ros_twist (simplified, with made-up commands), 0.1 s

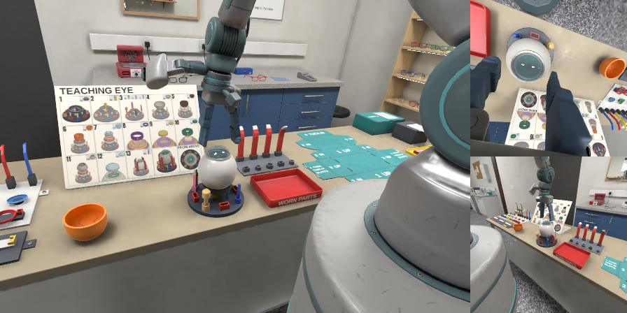R 526 126 194, 0 16 -99, 2 99 16, 76. Base. Camera -77 342 481, 79 -40 -46, -41 -91 8

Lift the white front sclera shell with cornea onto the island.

twist: {linear: {x: -0.005, y: -0.005, z: -0.041}, angular: {x: 0.05, y: -0.04, z: 0.00}}
gripper: {position: 0.076}
cmd_vel: {linear: {x: 0.000, y: 0.000}, angular: {z: 0.00}}
